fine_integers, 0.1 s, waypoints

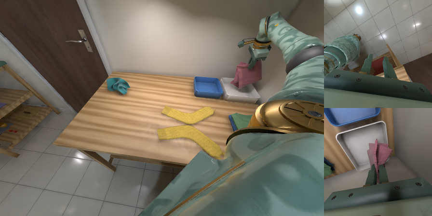R 288 -836 196, -4 -29 -96, 65 -73 20, 8. L 445 344 190, 1 -1 -100, 100 0 1, 30. Base. Head -40 49. Camera 159 -51 511, 50 -43 -75, -64 -76 0
28761,-83650,19626,26938,9959,-2020,840,44486,34357,19015,22088,22120,-2,3010,0,0,0,-7006,8507

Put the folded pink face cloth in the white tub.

28701,-82945,20626,27242,9083,-1798,639,44486,34357,19015,22012,22094,188,3010,-8,-19,6,-6983,8507
